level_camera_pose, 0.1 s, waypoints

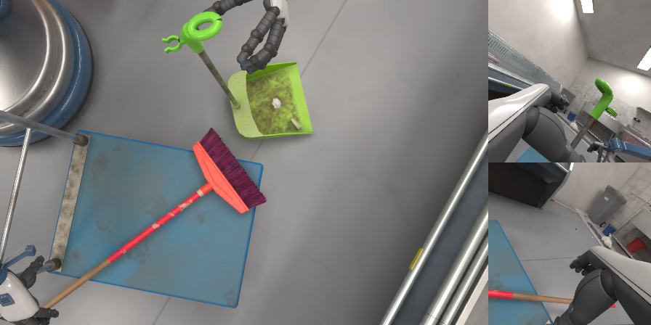R -583 1208 -280, 0 100 0, 25 0 -97, 136, tips 21 -15 175, 30 148 177, 6 149 178, -18 150 173, -40 147 146. L -38 884 351, -80 15 -58, -50 36 78, 136, tips 22 16 175, 30 -149 177, 6 -149 178, -18 -150 172, -40 -147 146. Camera 1619, 0 100 7, 100 0 0
R354802180500600500525500403136t500500500i500500500m500500500r500500500l500500500 L490721338420515442450536578136t500500500i500500500m500500500r500500500l500500500

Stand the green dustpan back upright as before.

L504719343426516434442537573136
